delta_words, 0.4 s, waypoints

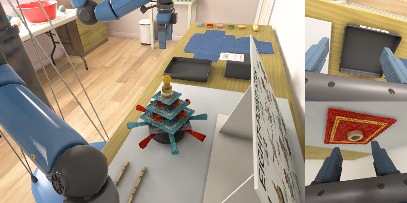R -37 408 40, 36 71 -61, 86 0 51, 54. L 40 311 853, 0 100 0, 31 0 95, 94. Base. Camera 473, -3 59 80, 100 6 0

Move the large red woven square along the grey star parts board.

R right 10 down 21 near 16 tipaway 0 L right 0 B500500500
